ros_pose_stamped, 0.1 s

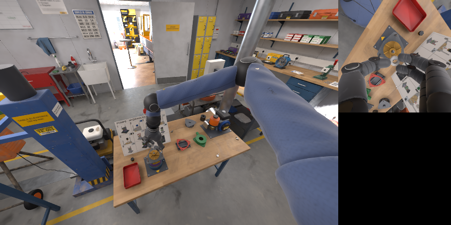R 579 114 233, 3 10 -100, 53 84 10, 13, tips 0 -21 159, 15 17 160, -15 14 160. Base. Camera 143 1 887, 77 1 -63, 2 -100 0
pose: {position: {x: 0.5791, y: 0.1136, z: 0.2334}, orientation: {x: -0.274, y: -0.960, z: -0.050, w: 0.000}}
gripper: {position: 0.0134}
thumb: {thumb_x: 0.0000, thumb_y: -0.0205, thumb_z: 0.1586}
index: {index_x: 0.0152, index_y: 0.0167, index_z: 0.1604}
middle: {middle_x: -0.0152, middle_y: 0.0142, middle_z: 0.1597}
base: {forward: 0.0000, left: 0.0000, turn_left: 0.000}

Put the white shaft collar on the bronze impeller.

pose: {position: {x: 0.5798, y: 0.1135, z: 0.2007}, orientation: {x: -0.275, y: -0.960, z: -0.053, w: 0.003}}
gripper: {position: 0.0103}
thumb: {thumb_x: 0.0000, thumb_y: -0.0185, thumb_z: 0.1575}
index: {index_x: 0.0152, index_y: 0.0140, index_z: 0.1590}
middle: {middle_x: -0.0152, middle_y: 0.0139, middle_z: 0.1590}
